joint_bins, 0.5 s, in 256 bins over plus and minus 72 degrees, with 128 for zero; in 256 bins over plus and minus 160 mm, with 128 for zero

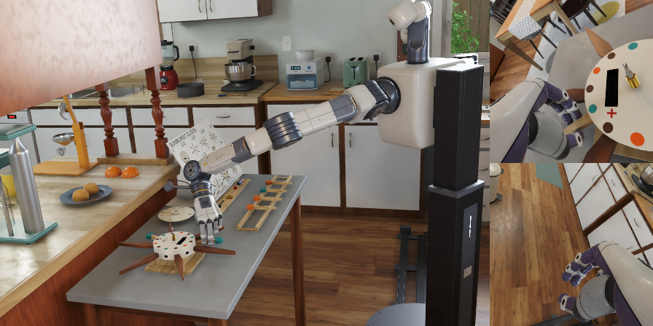R joints 89 71 -93 127 55 -68 63, 499 -270 1016, 0 0 -100, 100 1 0, 17, tips 15 31 124, 24 63 126, 6 64 125, -10 40 66, -21 39 60. L joints 43 83 -72 54 74 -89 134, 259 780 857, -1 -1 -100, 93 -36 0, 14, tips 15 -31 124, 24 -60 125, 7 -60 125, -10 -43 56, -22 -42 51. Torso joints 730. Base. Camera -1082 1573 1593, 77 -56 -30, -60 -79 -8

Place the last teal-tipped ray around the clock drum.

128 128 128 128 128 128 128 47 128 128 128 128 128 128 128 128 128 128 128 128 128 128 128 131 133 130 134 126 123 127 46 128 128 128 128 126 128 128 125 128 128 129 133 128 129 133 128 128 128 128
